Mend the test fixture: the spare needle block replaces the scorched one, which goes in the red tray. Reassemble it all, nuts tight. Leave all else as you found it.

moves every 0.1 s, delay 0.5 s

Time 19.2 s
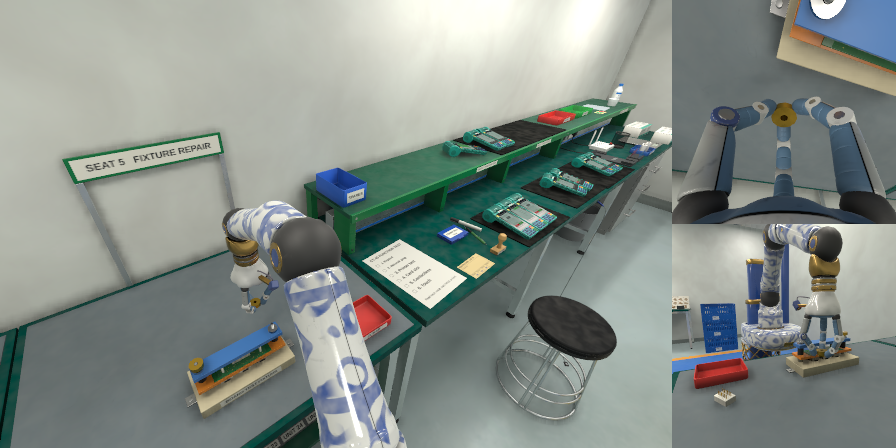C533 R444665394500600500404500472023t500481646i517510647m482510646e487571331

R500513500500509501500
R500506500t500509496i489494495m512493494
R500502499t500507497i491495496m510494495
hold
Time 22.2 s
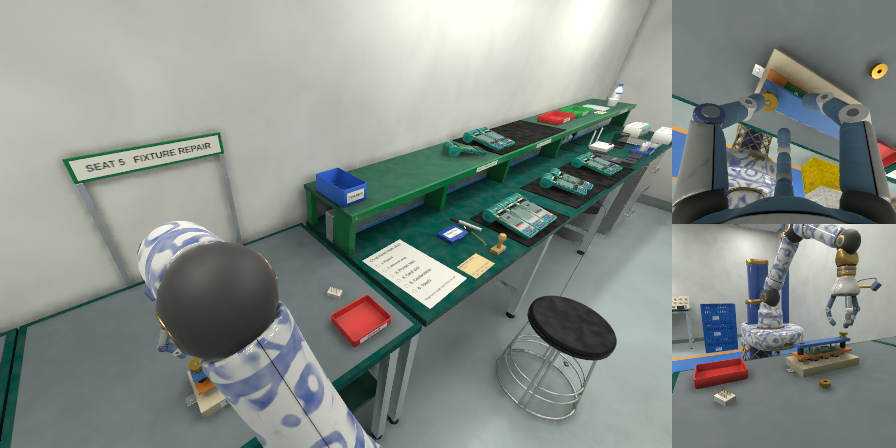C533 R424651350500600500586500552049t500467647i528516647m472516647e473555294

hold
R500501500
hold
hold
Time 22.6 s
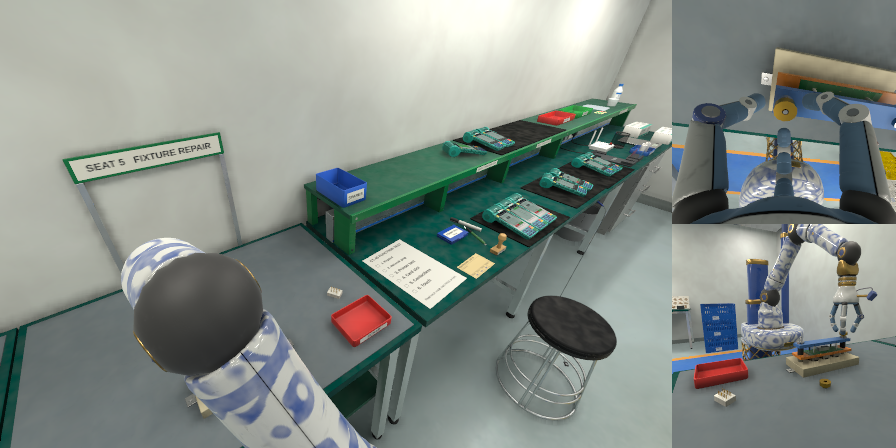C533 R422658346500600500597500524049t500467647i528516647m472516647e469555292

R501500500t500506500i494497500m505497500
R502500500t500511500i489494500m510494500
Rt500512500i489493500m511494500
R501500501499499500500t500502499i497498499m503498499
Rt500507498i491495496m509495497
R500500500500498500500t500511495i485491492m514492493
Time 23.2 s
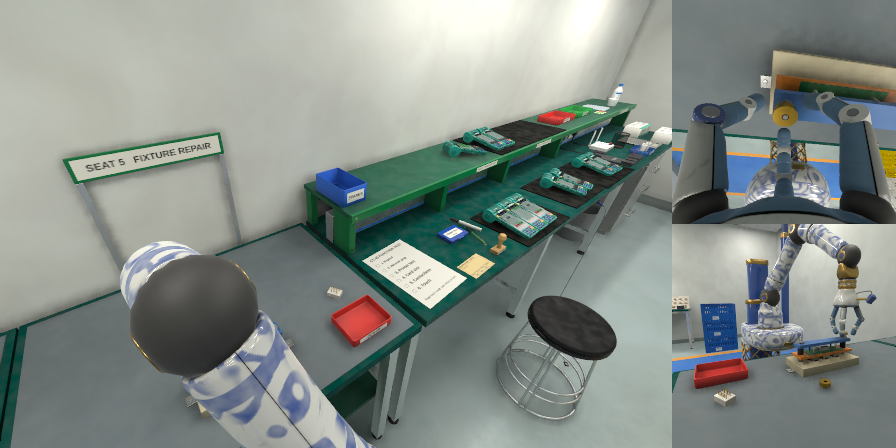C533 R422660346500600500598500522049t500467647i528516647m472516647e468556292

R500500499501497500500t500513496i485491493
R500499500500492500500
R500499500500473500500t500510496m512493494
R500500500500452500500t500511495i486491492m513492493
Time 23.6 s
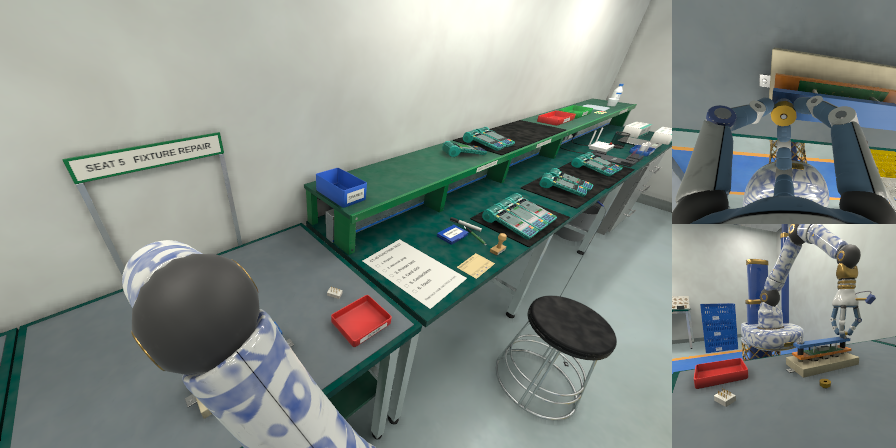C533 R423660346500600500597500522029t500477646i519511647m481511646e468556292

R500499499500442500500t500510496i488491494m512493494
R500499499500441500500t500512495i486490492m514492493
R500499500501441500500t500513494i484488490m516491491
R500499500501440500500i483488490m517490491
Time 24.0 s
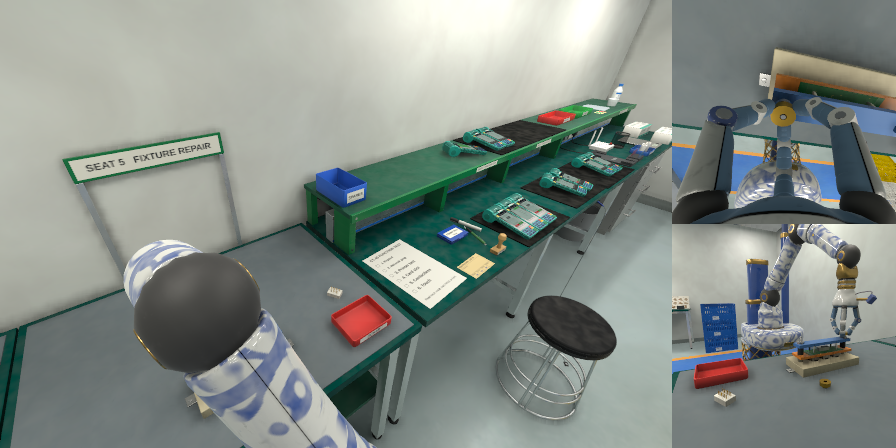C533 R423660346500600500594500533023t500480646i516510646m483510646e469556293

R501499500500441500500
R501499500500440500500
R501499500501440500500
R501499500501445500500
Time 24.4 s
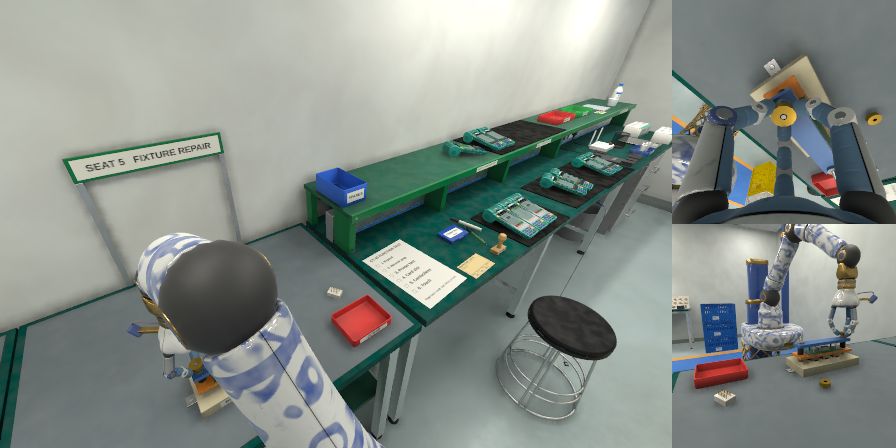C533 R423660346500600500538500593023t500480646i516511646m483510646e472555296

R501499500500465499500
hold
R501500500500498500500
hold
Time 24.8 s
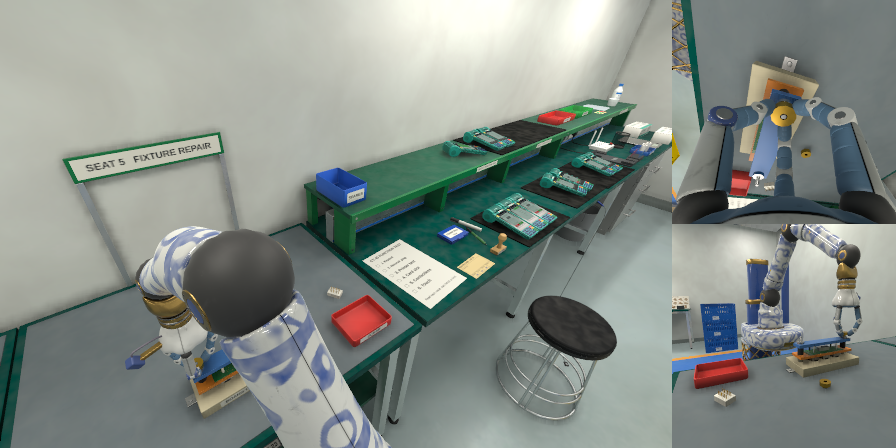C533 R423660346499600500452500588022t500480646i516510646m484510646e476555300

hold
R496500505t500510496i487490493m512492494
R492500511t500503499i495497498m504497498
R491500519t500501499i500502500m499501500
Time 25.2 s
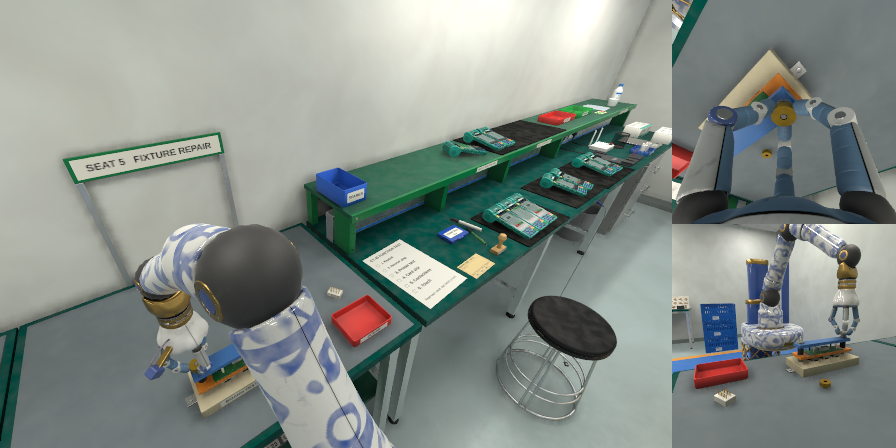C533 R423660346500600500420500560022t500481646i516510646m484510646e477555302

R491501525t500504498i502504500m496504501
R486502524t500508497m494504502
R480501516t500507497i504503500m496503501
R478499504t500499499i506504501m494504501
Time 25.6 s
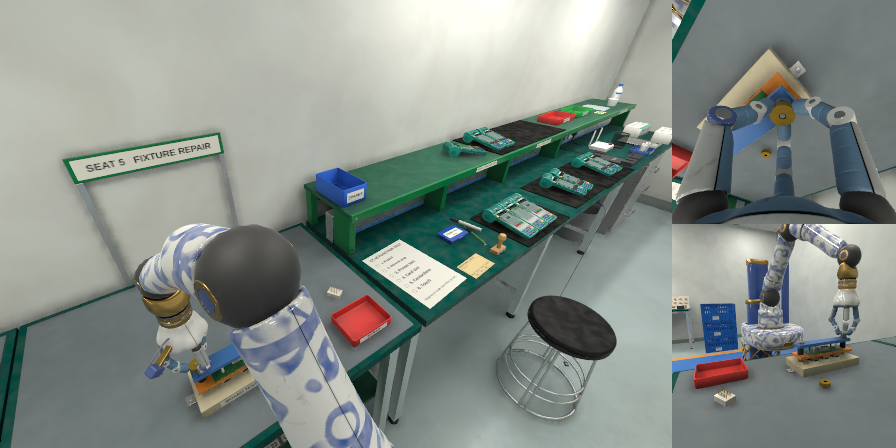C533 R422660347500600500419500559023t500477647i517508646m485508645e476556303

R479499494t500490500i511506501m489506501
R486500485t500488501i512506501m488506501
R495500480
R507499480
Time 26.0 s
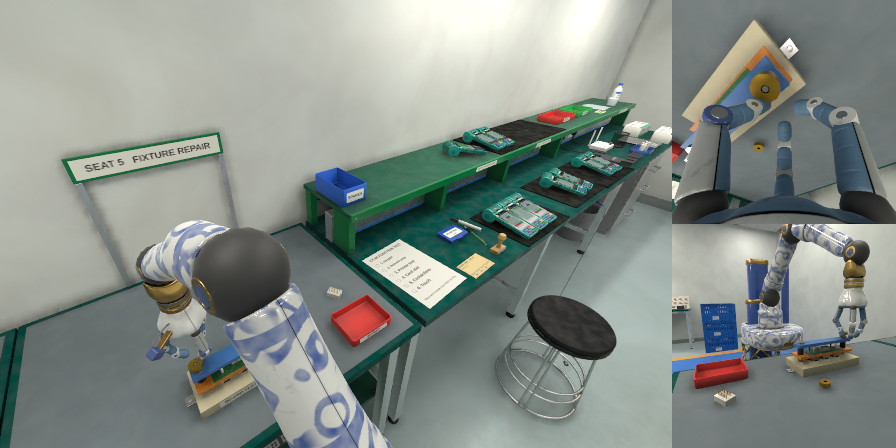C533 R418660355500600499419500559027t500476646i517511646m483511646e473560307

R516500485t500494501
R522500496t500492501
R522500507t500491502
R518500519t500492501
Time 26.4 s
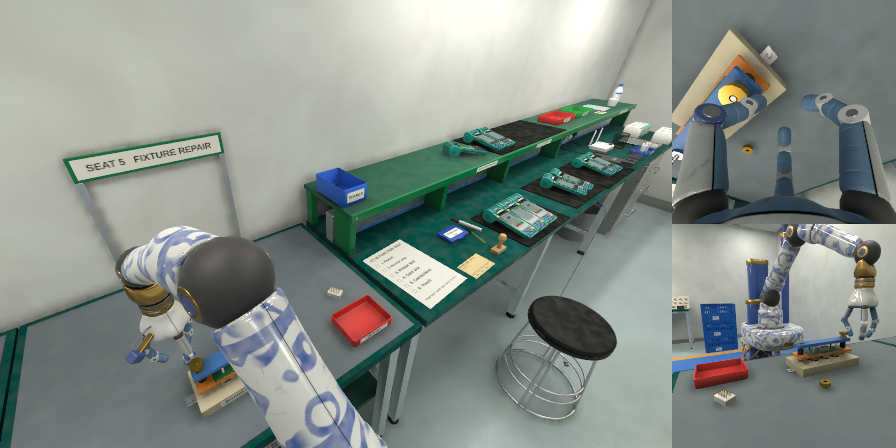C533 R410660352500600500420500560048t500469646i528517647m472517647e469563308

R509500524
R495500521t500503500
R485500516t500505500
R480500505t500507499
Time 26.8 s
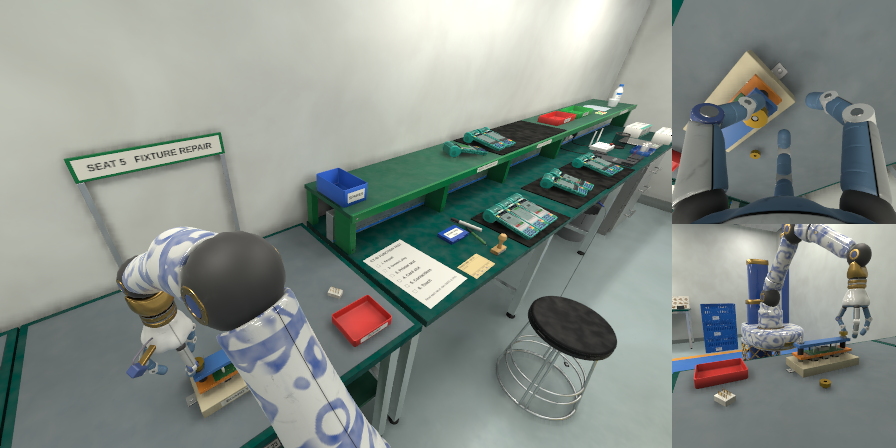C533 R416660347500600500420500560056t500464646i531518647m469518647e473558304

R478500493t500509499
R483500481t500507499
R494500476t500501500
R507500479t500498500
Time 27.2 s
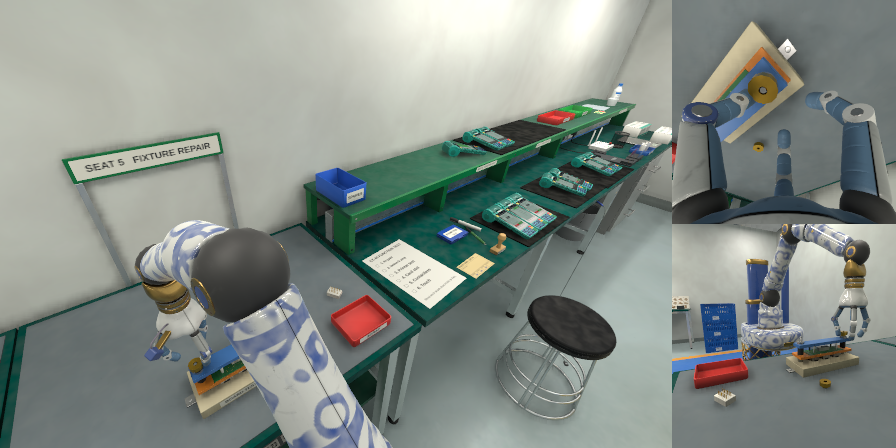C533 R417660355500600500420500560061t500456648i531518647m469518647e473560307

R516500485t500496501
R521500496t500493501
R523500507t500491502
R519500519t500491502
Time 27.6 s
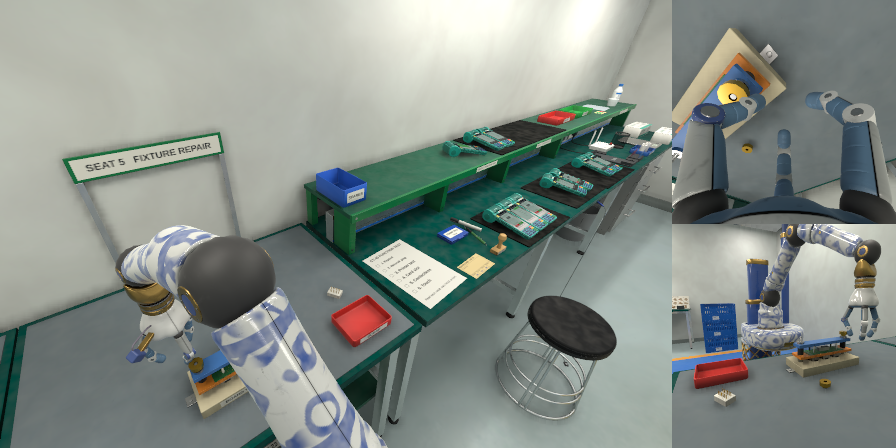C533 R410660352500600500420500559052t500469646i531518647m469518647e469563308

R510500526t500497501
R495500522t500503500
R485500515t500505499
R480500505t500506499
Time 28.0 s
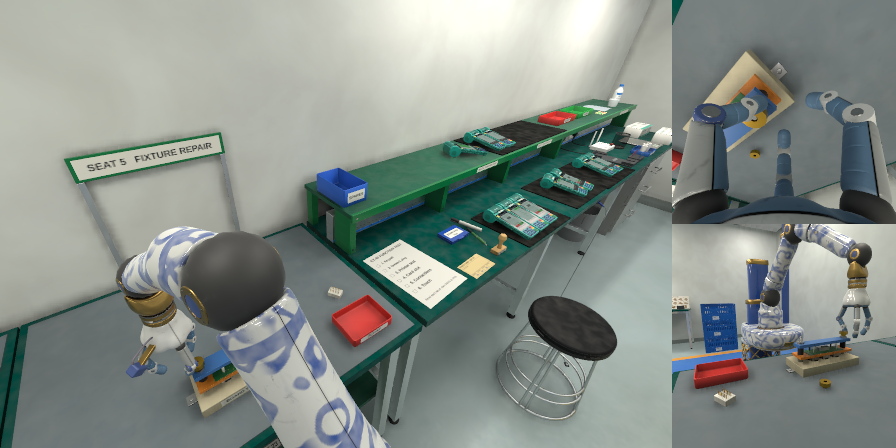C533 R416659347499600500420500560053t500468646i531518647m469518647e473558304

R479499493t500507499
R484499482t500505499
R494500476
R506500478
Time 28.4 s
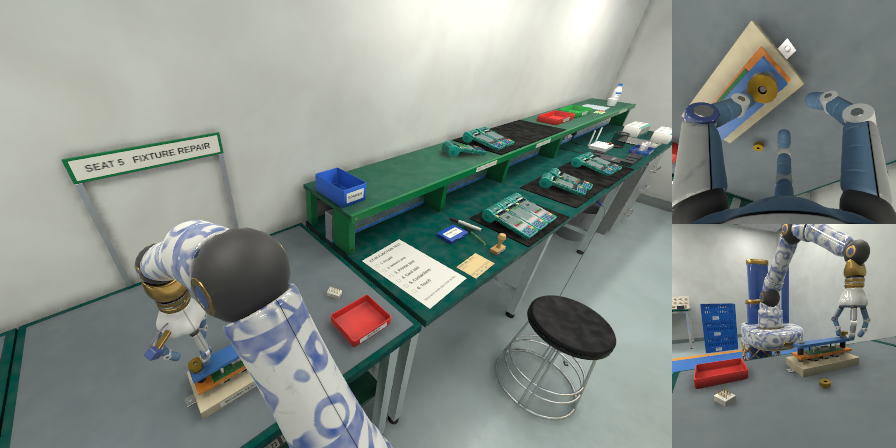C533 R417659356500600500420500560060t500458648i531518647m469518647e473560307

R516500485t500496501
R522500496t500494501
R523500507t500492502
R519500519t500491502
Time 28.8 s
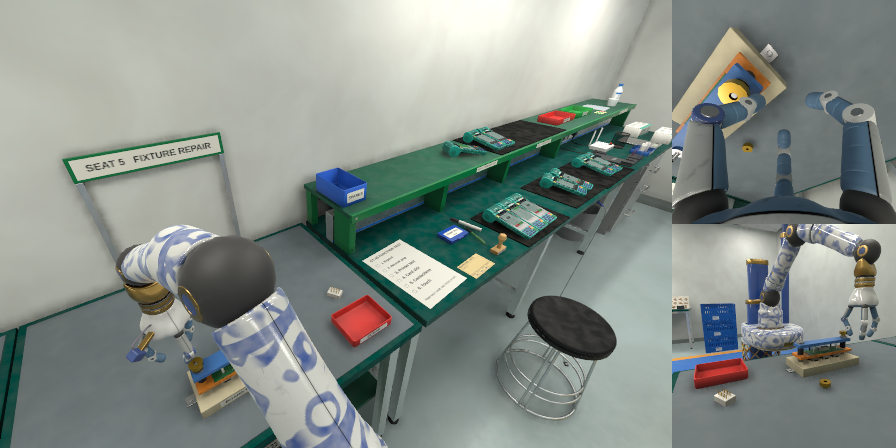C533 R410659353500600500420500559053t500468646i531518647m469518647e469563308

R510500526
R495501521
R485500515t500505499
R480499505t500506499
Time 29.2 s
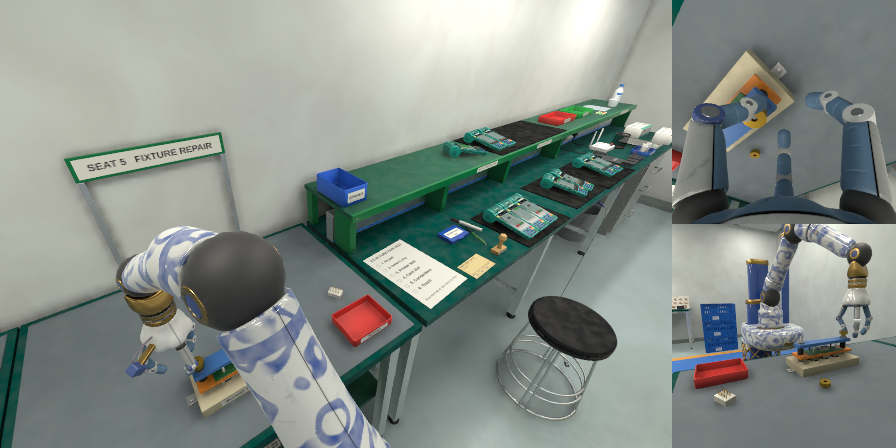C533 R416659347499600500420500560054t500467646i531518647m469518647e473558304

R479500493t500508499
R484500481t500506499
R494500476
R507500479
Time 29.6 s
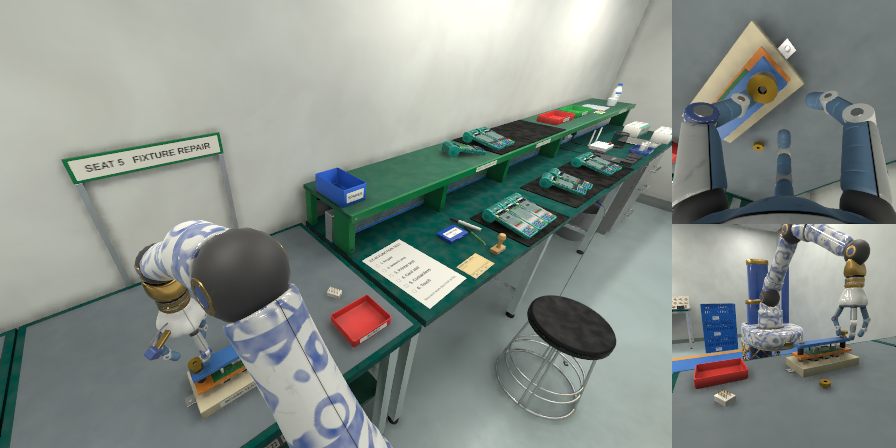C533 R417659355500600500420500560060t500457648i531518647m469518647e473560307

R516500485t500496501
R522500495t500493502
R523500507t500491502
R519500519t500490502
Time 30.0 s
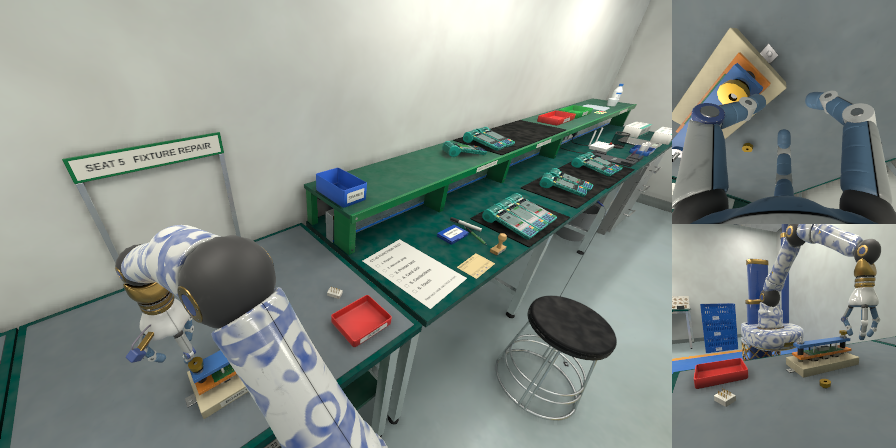C533 R410659352500600500420500559052t500469646i531518647m469518647e469562308

R510500526t500497500
R496500521t500503500
R486500515t500505500
R480500505t500506499
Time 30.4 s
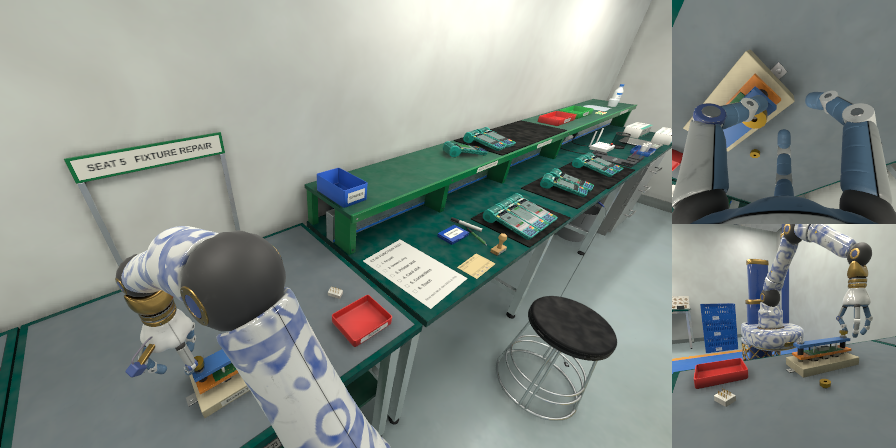C533 R416659347499600500420500560053t500468646i531518647m469518647e473558304

R478500494t500508499
R484500482t500506499
R494500476
R507500479
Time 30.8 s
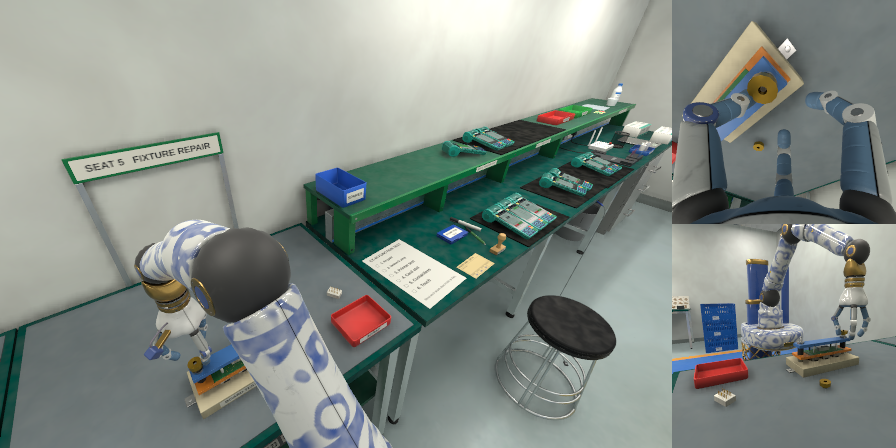C533 R417659355500600500420500560060t500457648i531518647m469518647e473560307

R517500484t500496501
R524499492
R527498499t500494501
R523498501
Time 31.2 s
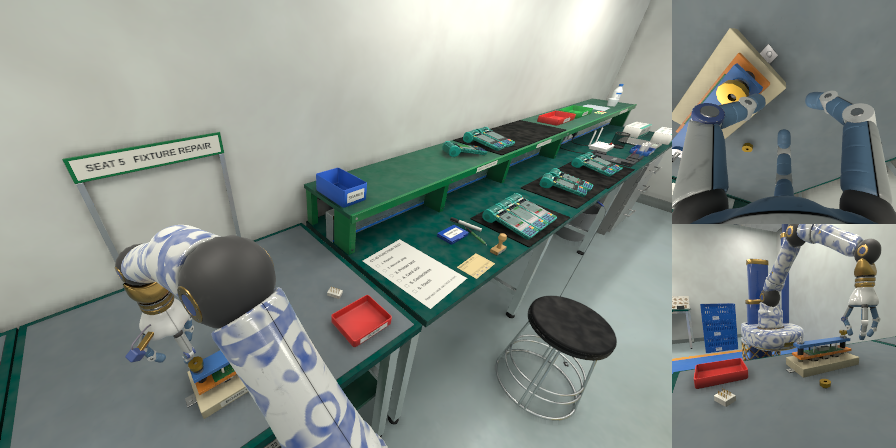C533 R410659352500600500420500559053t500468646i531518647m469518647e469563308

R516499497
R508499496t500501500
R503500499
hold
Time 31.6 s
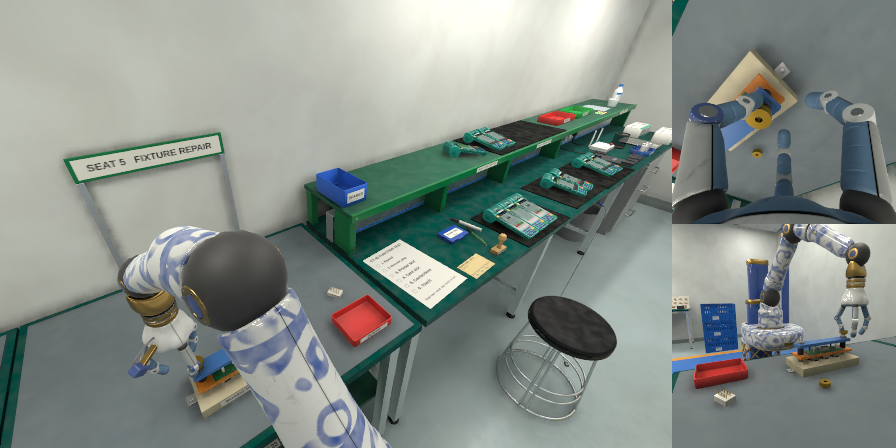C533 R417659347500600500420500560056t500464647i531518647m469518647e473558303

hold
Rt500503500i498498500m503498500
Rt500509500i493495500m508495500
Rt500513500i490494500m511494500
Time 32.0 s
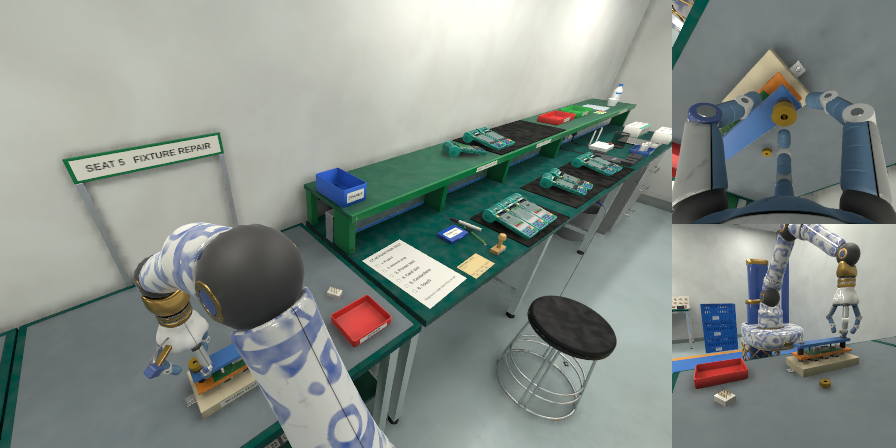C533 R423658346499600500420500560056t500463647i531518647m469518647e478555301

Rt500513500i489494500m511494500
Rt500506500m504497500
Rt500505498i494497498m506496498
Rt500503500i498499500m503498500
R500500500500499500500t500502499i498499499m502499499
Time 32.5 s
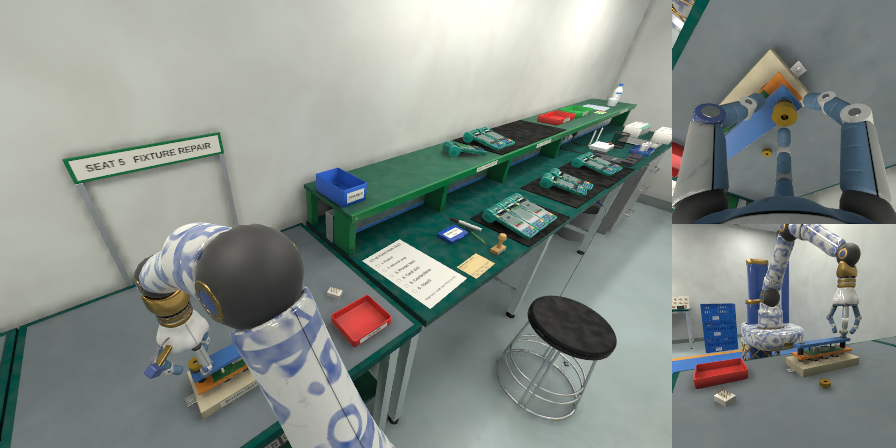C533 R423659346500600500420500560046t500469647i528516647m473515647e478555301

R500500500500497500500t500505499i494496498m506497498
R500500500500492500500t500508496i489494495m510494495
R500499500500473500500
R500499500500453500500t500507497
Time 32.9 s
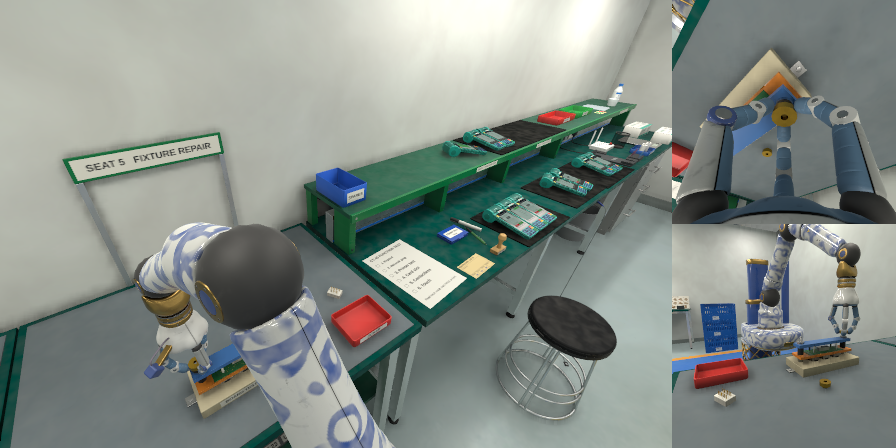C533 R423659346500600500420500560027t500479646i519511646m481511646e478555301

R500500500501444500500t500507497i490494495m510494495
R500500500501442500500t500508496i489494494m512494494
R500499500501442499500t500510496i488493494m513493493
R500499500500442499500
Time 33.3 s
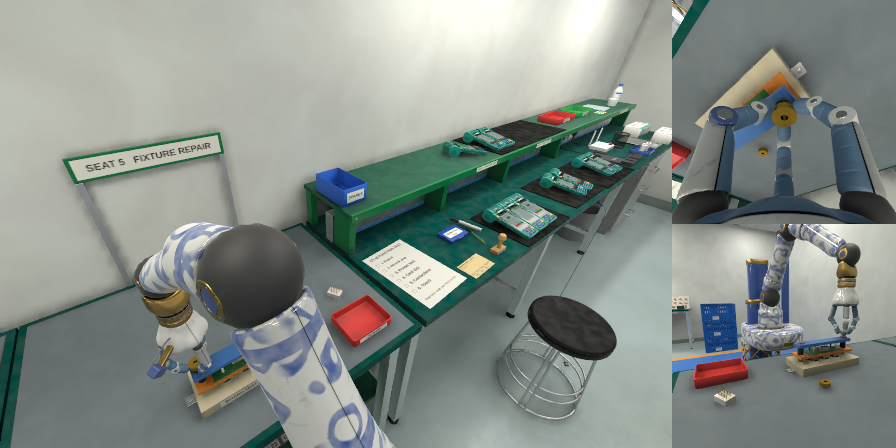C533 R423659346500600500414500551024t500480646i518510646m482510646e478555302

R501500500500442500500
R501500500500442500500i487494494
R500499500501442500500
R500500500501442500500
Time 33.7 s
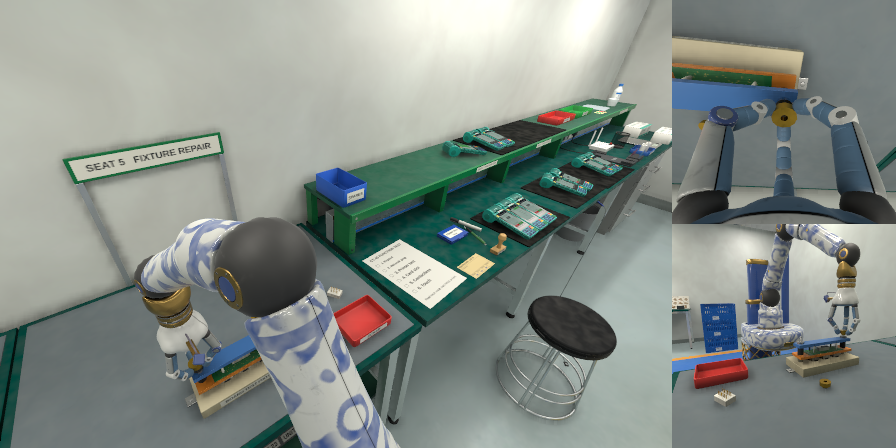C533 R423659346500600500404500471023t500481646i517510646m483510646e481555305

R500500500501442500500
R500500500500442499500
R500499500500442499500
R501499500500446500500
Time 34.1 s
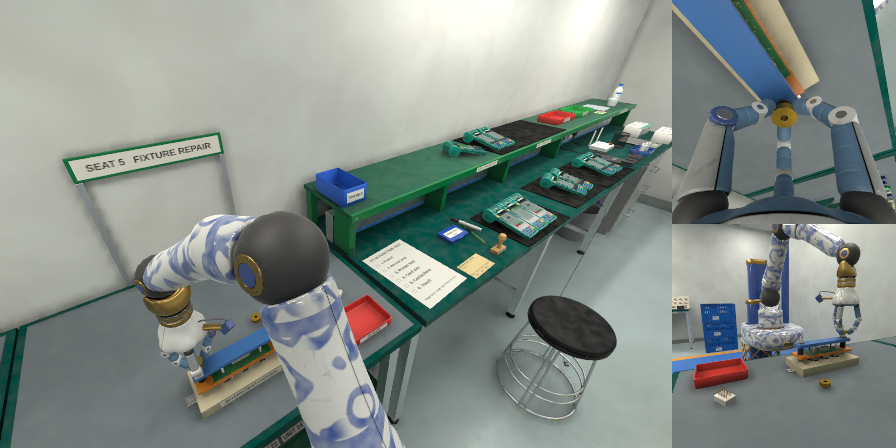C533 R423659346500600500461500408023t500481646i517510646m483510646e484556309

R501498500500466501500
R500497500500488500500
hold
hold
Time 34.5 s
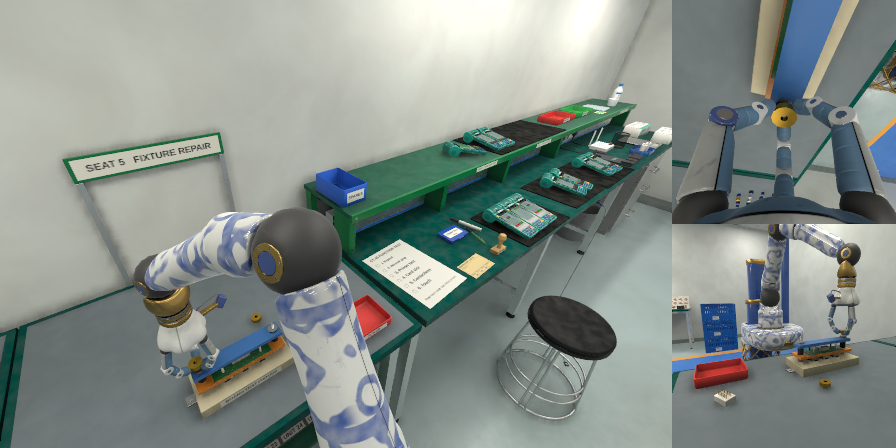C533 R423659346500600500545500411023t500481646i517510646m483510646e487557313

hold
R501494500
R500488501500502500500
R496485506500511500500
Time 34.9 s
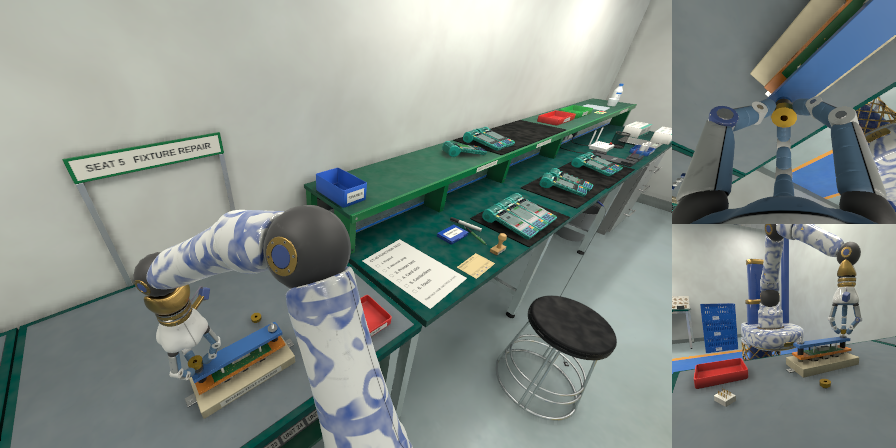C533 R423658346500600500578500437023t500481646i517510646m483510646e489558317

R491486513500521500500
R484496521500530500500
R479506529500536501500
R476516533500541501500
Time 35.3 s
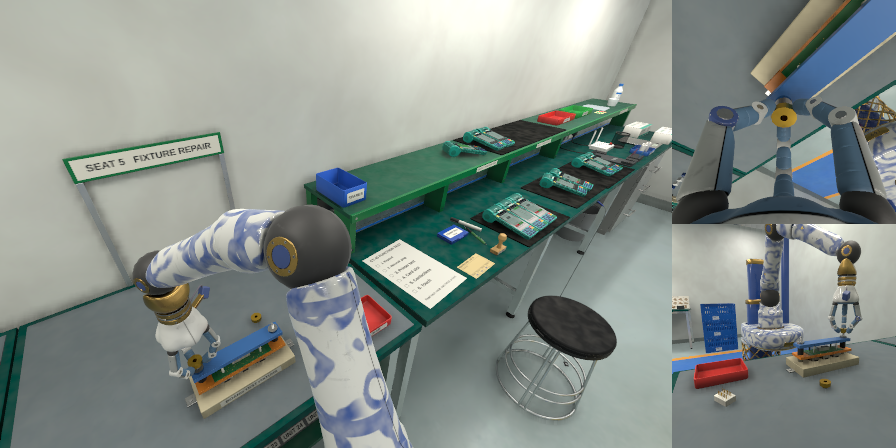C533 R423656346500600500577500436023t500481646i517510646m482510646e490558316

R476521533500543500500
R478529530500544500500
R481535526500545501500
R487538518501543501500
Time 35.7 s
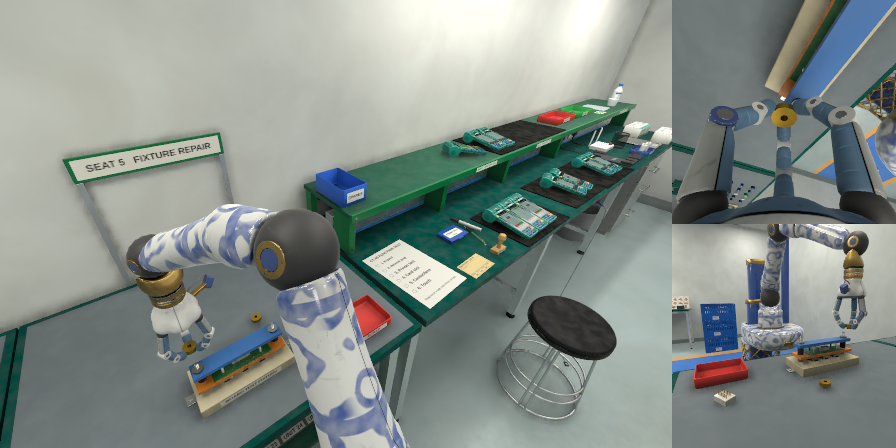C533 R418653353500600500550500414023t500481646i517510646m483510646e486560317

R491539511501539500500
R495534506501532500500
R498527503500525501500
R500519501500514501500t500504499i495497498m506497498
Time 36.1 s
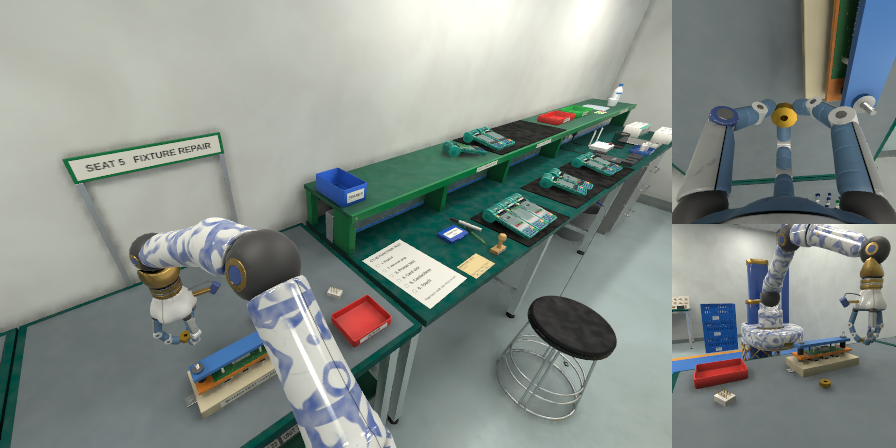C533 R408664367500600499488499401023t500481646i517510646m483510646e474572325

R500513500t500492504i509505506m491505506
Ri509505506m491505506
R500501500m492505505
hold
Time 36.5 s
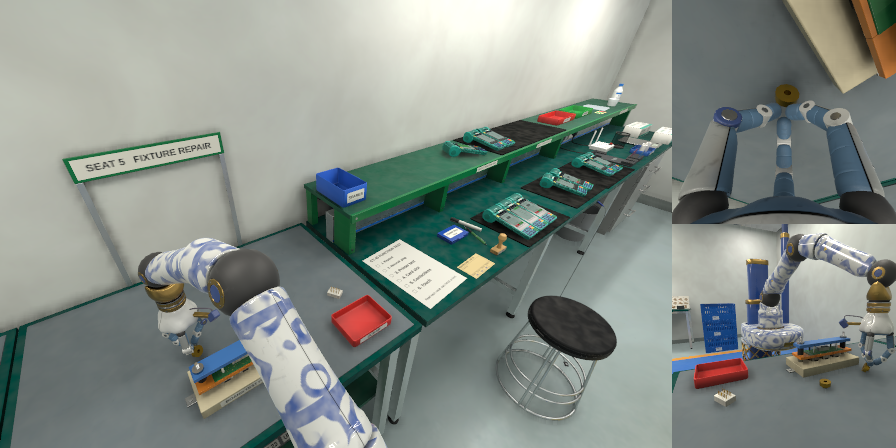C533 R405679371501600500439500421003t500489643i507505641m493504641e466582328

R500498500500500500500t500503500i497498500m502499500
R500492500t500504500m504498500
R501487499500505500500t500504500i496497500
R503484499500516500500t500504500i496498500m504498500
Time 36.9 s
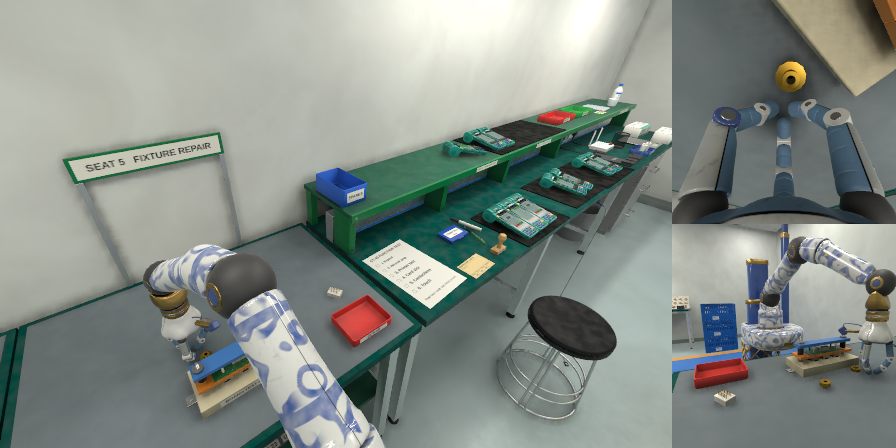C533 R405683371500600500433500426016t500483646i514508646m487507646e464585328

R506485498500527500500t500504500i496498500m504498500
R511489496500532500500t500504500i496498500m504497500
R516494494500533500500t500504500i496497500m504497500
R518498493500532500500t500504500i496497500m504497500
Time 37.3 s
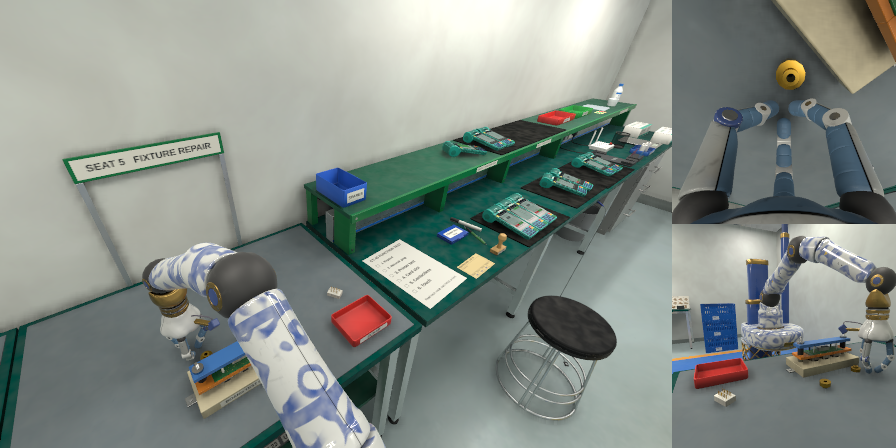C533 R405681371500600500432500427013t500485646i512507646m487507647e464584328

R516500494499528500500t500504500i496497500m505498500
R512503496499520500500t500505500
R508505498500512500500t500503498i495497497m505497497
R504506498t500505498i492496496m507496496
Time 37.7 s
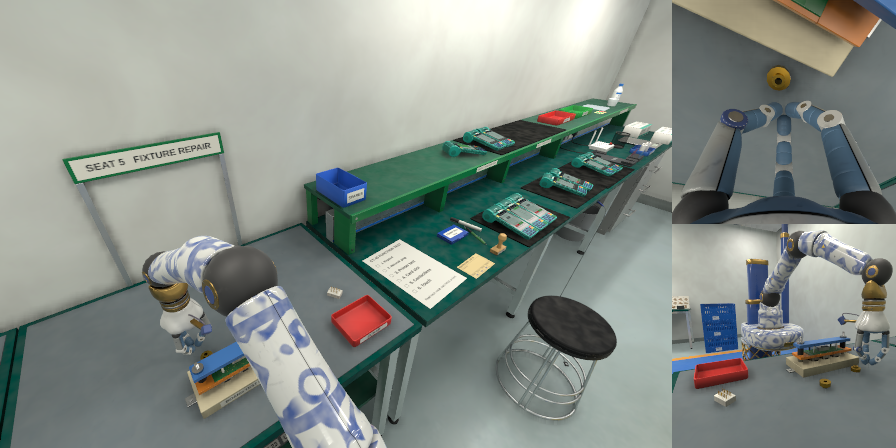C533 R408676370500600500409500459004t500490646i508505647m491505647e466578325

R501505499m507496496
hold
hold
hold
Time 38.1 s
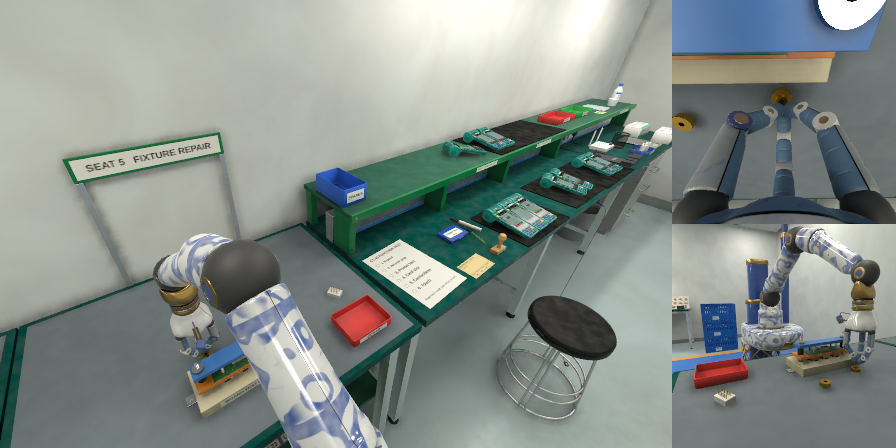C533 R414677368499600500400499494000t500492648i507504648m493504648e468573321

R500500500
R500502500
R500503501
R500504501
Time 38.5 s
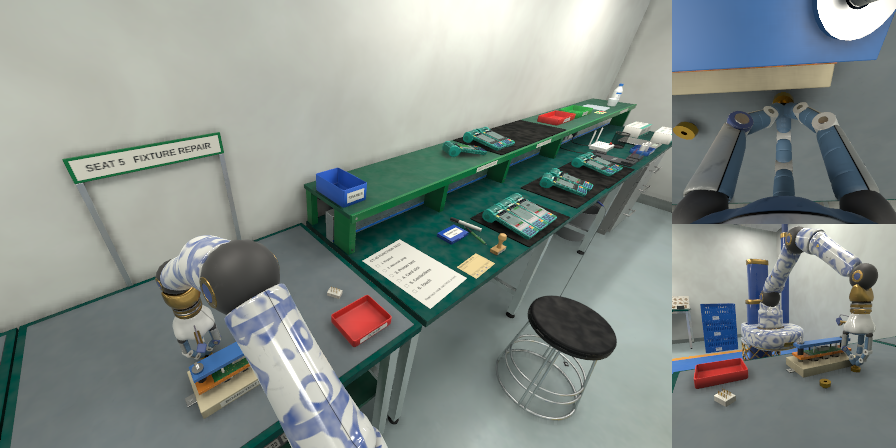C533 R415678367500600500400500496000t500492647i506504648m494504648e467573321

R500504500i493496496
R500500500
hold
hold
hold
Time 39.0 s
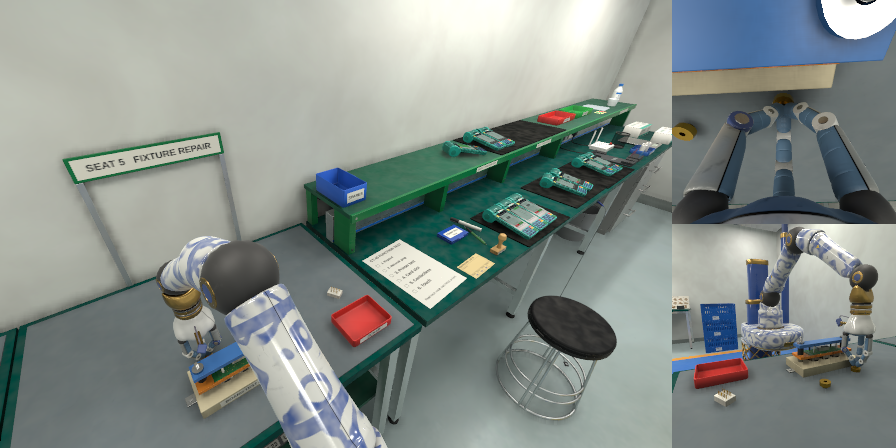C533 R415679368500600500400500496000t500492647i506503648m494503648e467574321

Rt500504497i494496496m506496496
hold
R499500501
R497500502
R495500502i494497497
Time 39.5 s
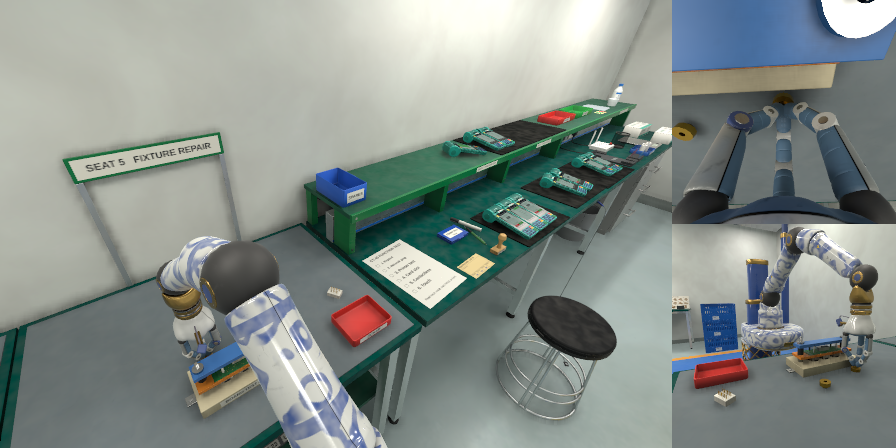C533 R415679368500600500400500496000t500492647i506503648m494503648e467574321

R494500503
R494501503
R494501503
R494501503
R494501503
R494501503
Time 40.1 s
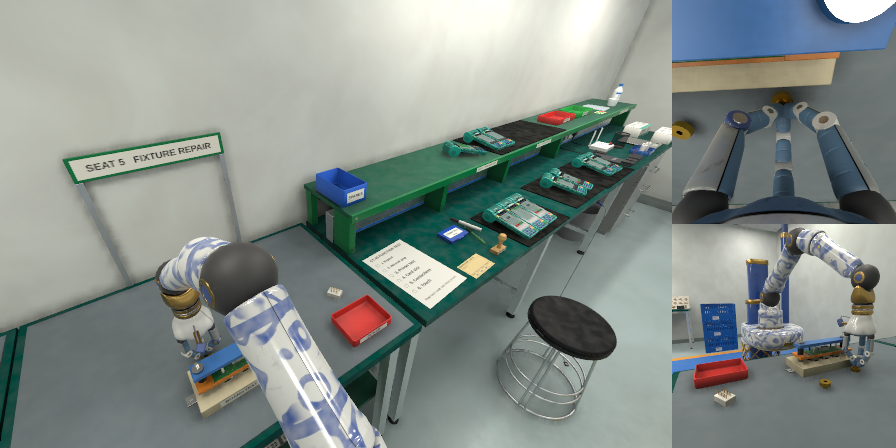C533 R414679368500600500400500496000t500492647i506503647m494503647e466575322

R494500503
R494499503
R494500503t500504498m505497497
R494501503
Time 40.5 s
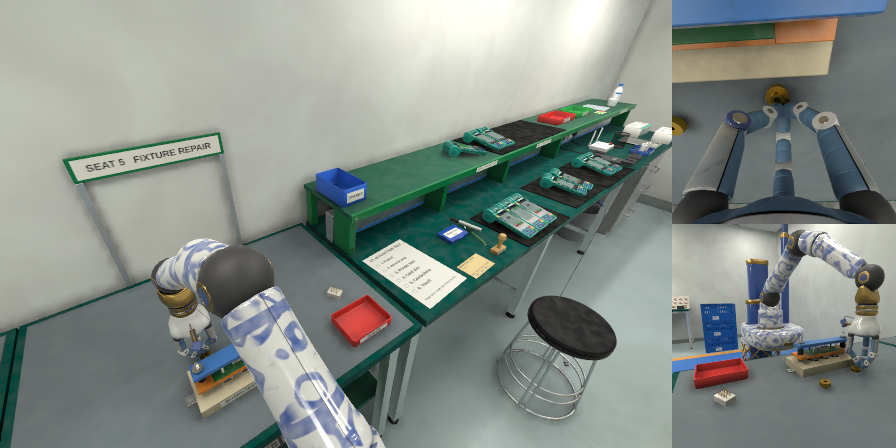C533 R411680370500600500400500496000t500492647i506503647m494503647e465577323

R495502503
R495501503500501500500
Ri495497497
R499500500500500500500
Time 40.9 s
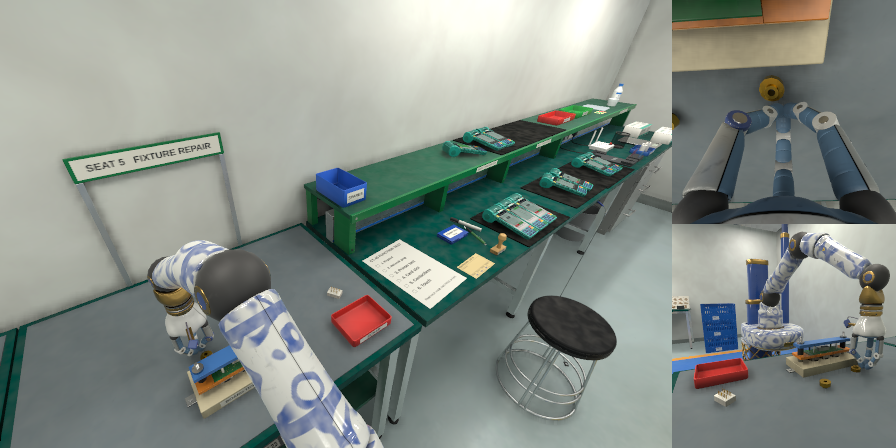C533 R409680371500600500400500496000t500492647i506503647m494503647e463579323

hold
hold
R501496500t500502498i496498497m504498497
R501492500t500491501i507504500m493504500
